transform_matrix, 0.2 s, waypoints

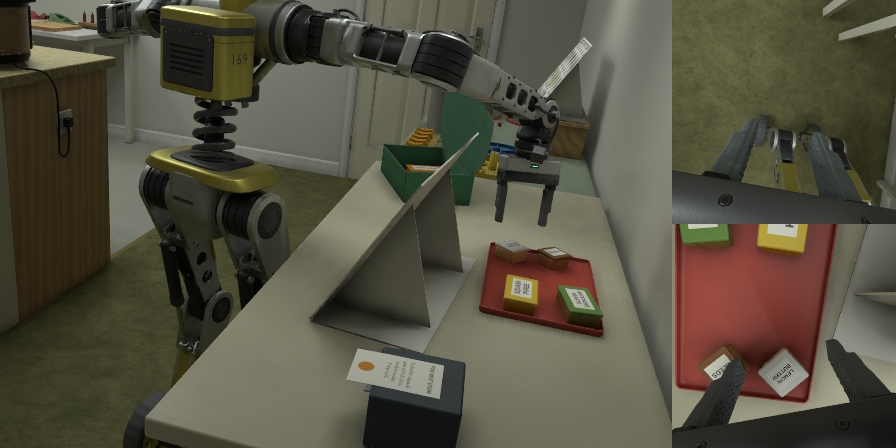R 174 -628 110, -16 -9 -98, -61 79 3, 79. L 325 252 161, 11 -14 -98, 1 -99 14, 50. Base. Camera -1112 -974 542, 80 48 -36, 54 -83 10
right matrix: -0.776 -0.609 -0.164 0.174 -0.603 0.793 -0.090 -0.628 0.184 0.029 -0.982 0.110; gripper: 0.079
left matrix: 0.994 0.006 0.107 0.325 0.021 -0.990 -0.141 0.252 0.105 0.143 -0.984 0.161; gripper: 0.050
base: 0.000 0.000 0.000

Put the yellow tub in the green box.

right matrix: -0.931 -0.281 -0.235 0.032 -0.273 0.960 -0.065 -0.691 0.244 0.003 -0.970 0.081
left matrix: 0.994 -0.003 0.106 0.325 0.012 -0.990 -0.142 0.252 0.105 0.143 -0.984 0.161
